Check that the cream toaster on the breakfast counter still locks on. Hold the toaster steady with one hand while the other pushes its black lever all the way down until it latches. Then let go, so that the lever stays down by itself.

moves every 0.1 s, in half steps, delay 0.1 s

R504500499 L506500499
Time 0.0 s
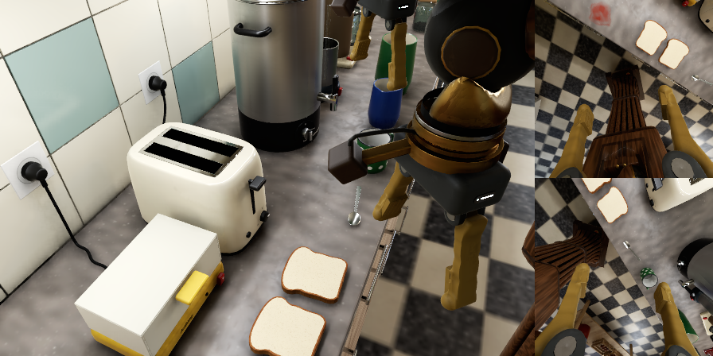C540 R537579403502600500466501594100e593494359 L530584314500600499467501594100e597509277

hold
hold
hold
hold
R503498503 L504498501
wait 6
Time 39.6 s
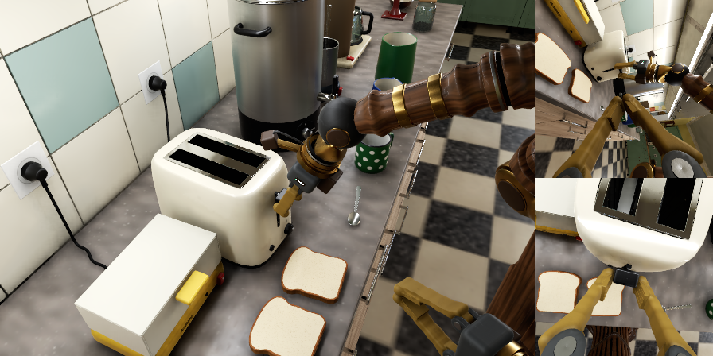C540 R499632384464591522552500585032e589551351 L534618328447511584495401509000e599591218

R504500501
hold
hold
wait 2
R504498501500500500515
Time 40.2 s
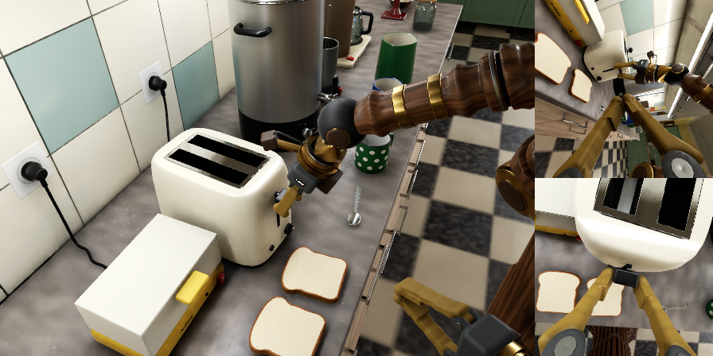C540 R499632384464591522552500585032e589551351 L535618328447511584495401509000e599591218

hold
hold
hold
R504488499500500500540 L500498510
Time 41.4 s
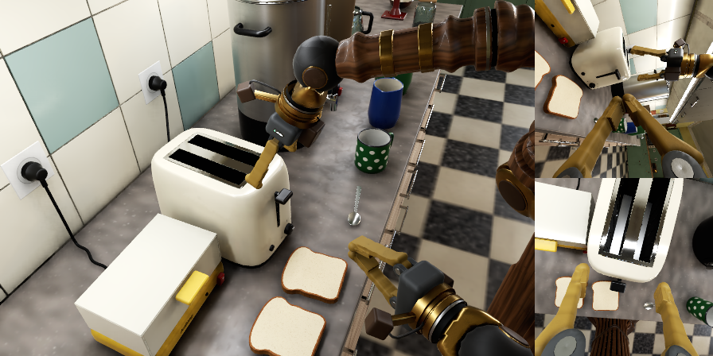C540 R489611391468593520553500585100e583549362 L520619352446510584494401509000e583590242

R411498563497500495500 L446502599500498500500
R414508559497502495500 L449502593
R425512553 L455502584500498500500
R439514544 L465500568
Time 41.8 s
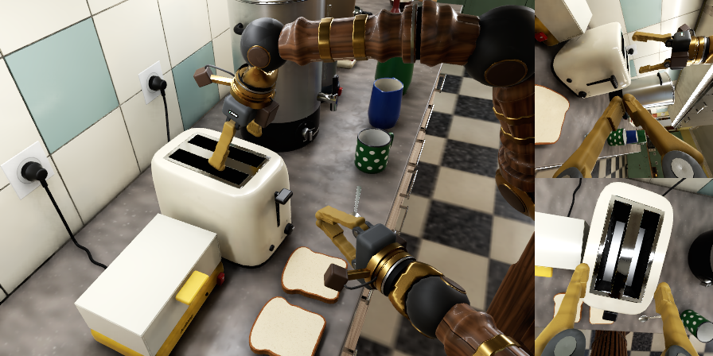C540 R473612401472594518554500584100e566555373 L510620368446511583494401509000e577593259

R456512531 L474500552
R473508521 L484498535
R487504512 L493496521
hold
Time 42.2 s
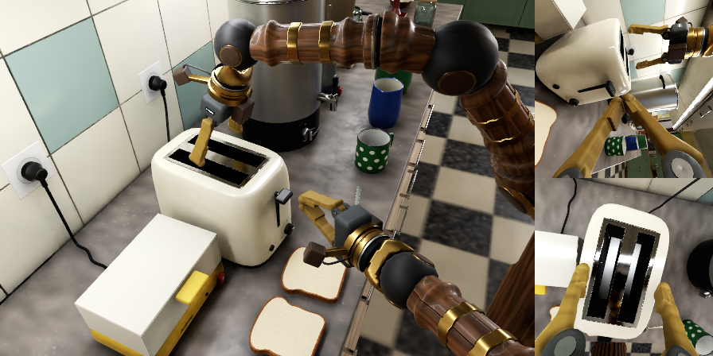C540 R467614406472594518554500584100e560560378 L506620376445511583494401509000e575596267

hold
hold
hold
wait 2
R504500499 L506496499
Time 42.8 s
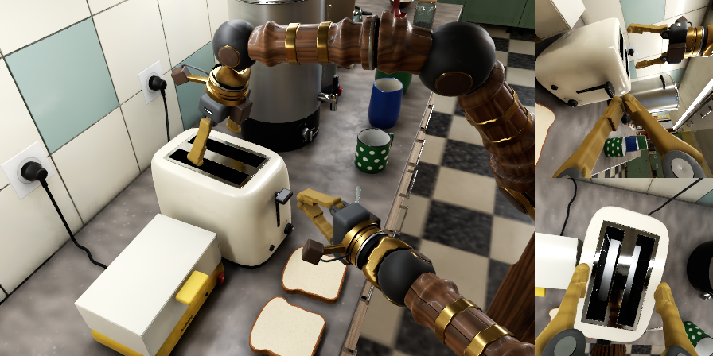C540 R466614406471594518554500584100e559560378 L506620376445511583494401509000e575595267

hold
hold
R504498499
hold
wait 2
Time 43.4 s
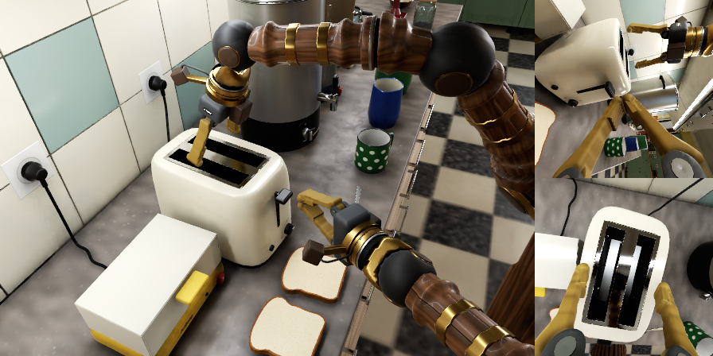C540 R466614406471594518554500584100e559560377 L506620375445511583494401509000e575595267

hold
hold
hold
hold
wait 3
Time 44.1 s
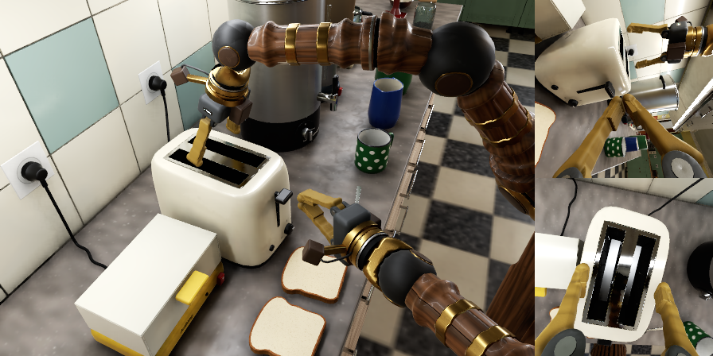C540 R466614406471594518554500584100e559560377 L506620375445511583494401509000e575595267

hold
hold
hold
hold
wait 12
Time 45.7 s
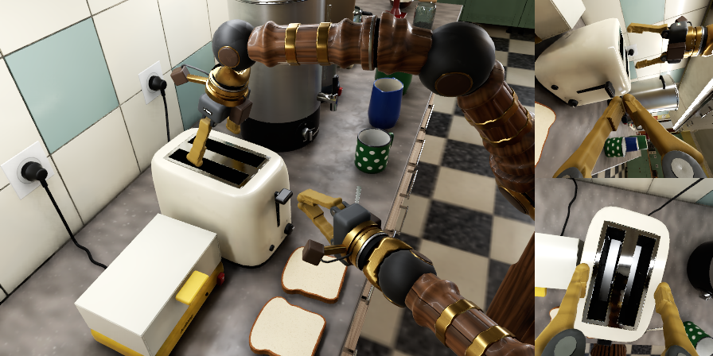C540 R466614406471594518554500584100e559560377 L506620375445511583494401509000e575595267

hold
hold
hold
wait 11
R504508501
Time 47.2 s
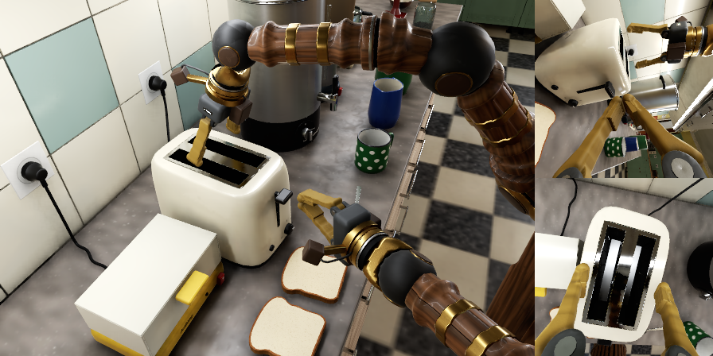C540 R466614406471594518554500584100e559560377 L506620375445511583494401509000e575595267

R504522501
R504534501
R506536499
R506530499
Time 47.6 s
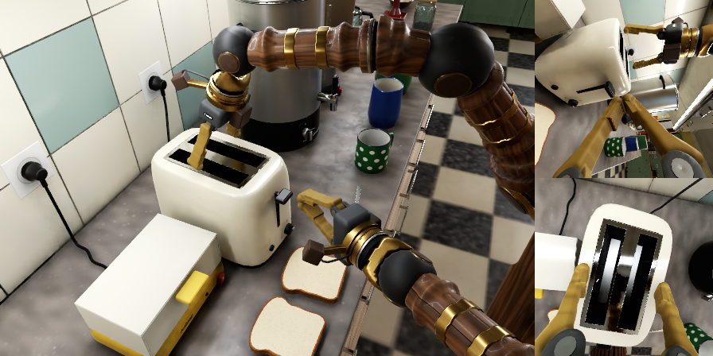C540 R466618406471594518554500584100e559561377 L506620375445511583494401509000e575595267

R506520499
R504514501
hold
hold
hold
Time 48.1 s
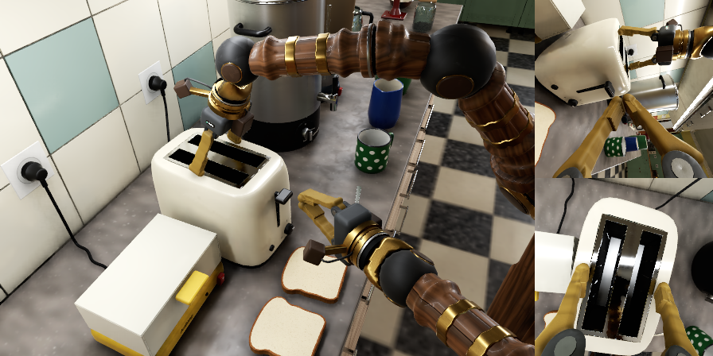C540 R466620406471594519554500584100e559561377 L506620375445510583494401509000e575595267

hold
hold
R504512501
R504510501
hold
R504508501
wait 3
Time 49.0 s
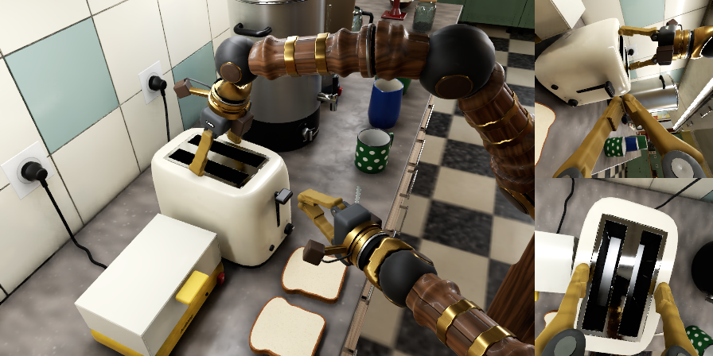C540 R466619406471594518554500584100e559561377 L506620375445511583494401509000e575595267

hold
hold
hold
hold
hold
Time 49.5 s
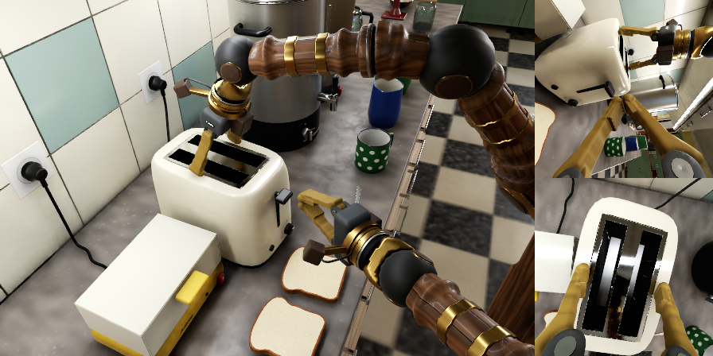C540 R466619406471594518554500584100e559561377 L506620375445511583494401509000e575595267

hold
hold
hold
hold
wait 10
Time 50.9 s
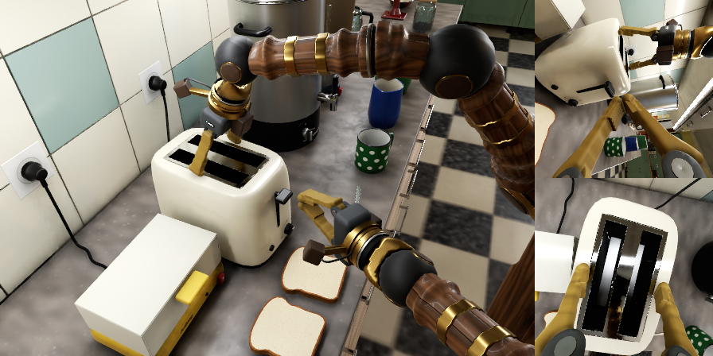C540 R466619406471594518554500584100e559561377 L506620375445511583494401509000e575595267

hold
hold
hold
hold
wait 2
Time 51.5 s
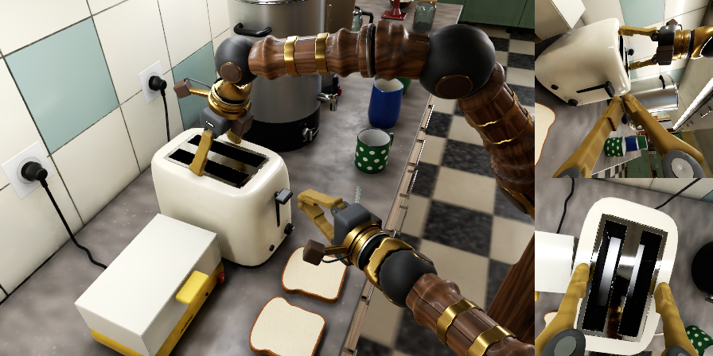C540 R466619406471594518554500584100e559561377 L506620375445511583494401509000e575595267

hold
hold
hold
Le489538494
L498498508
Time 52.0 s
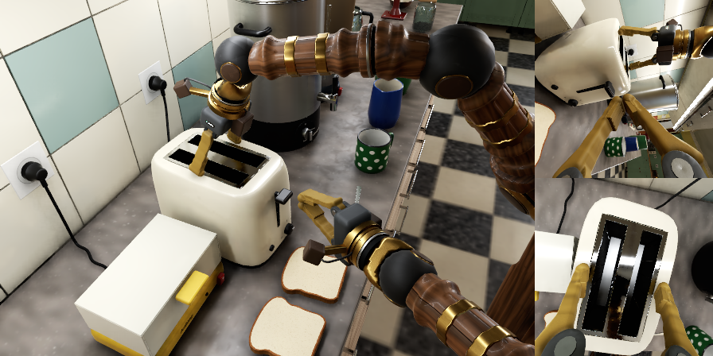C540 R466619406471594518554500584100e559561377 L506620375445511583494401509000e575596267

L489498520
L477500538
L468502554
L470508555
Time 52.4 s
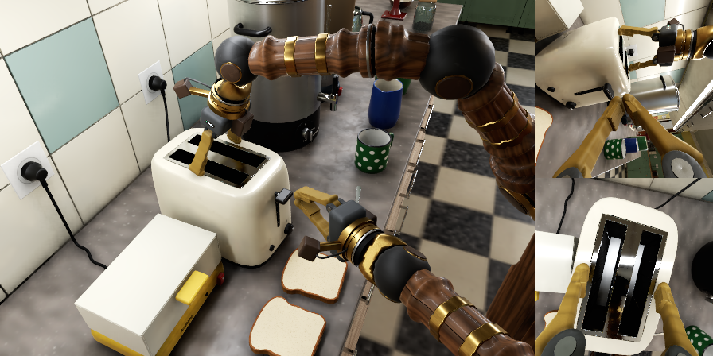C540 R466619406471594518554500584100e559561377 L503620379445511583494401509000e573599272

L476516544
L488526526
L496540511
L501550504
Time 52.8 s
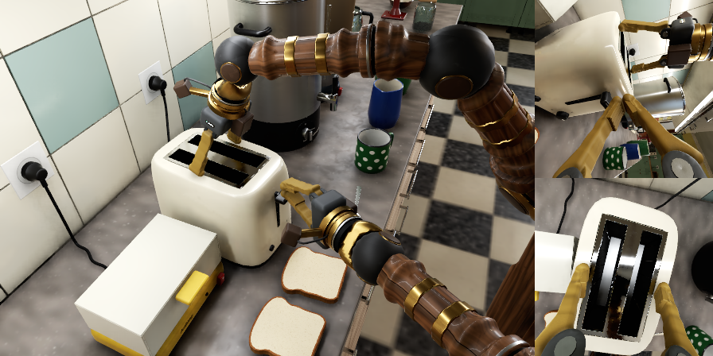C540 R466619406471594518554500584100e559561377 L499624386445511583494401509000e572606279

L503556503
L504558501
L506554501
L506548501
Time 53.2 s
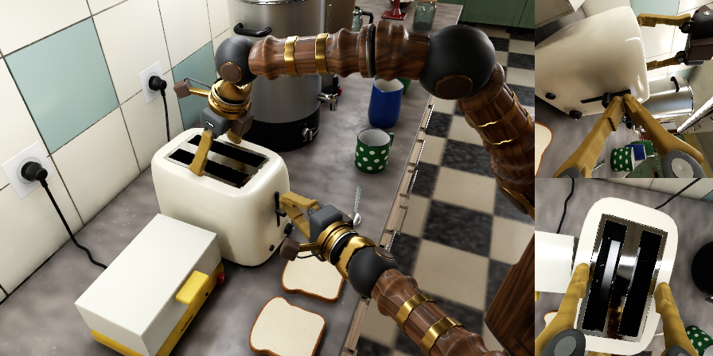C540 R466619406471594518554500584100e559561377 L499634386445510583494401509000e571615279

L506540501
L504532501
L504522501
L504510501
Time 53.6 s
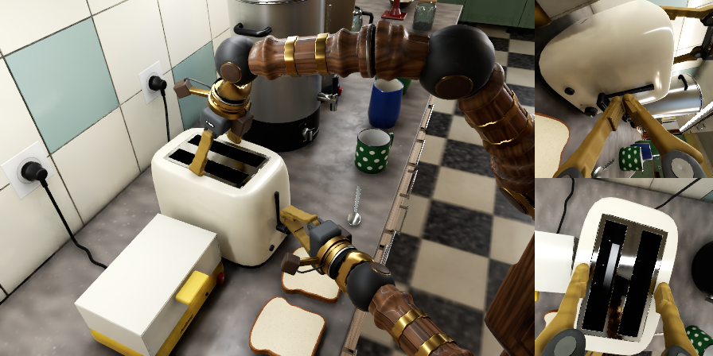C540 R466619406471594518554500584100e559561377 L499641386445510583494401509000e571621279

hold
hold
hold
hold
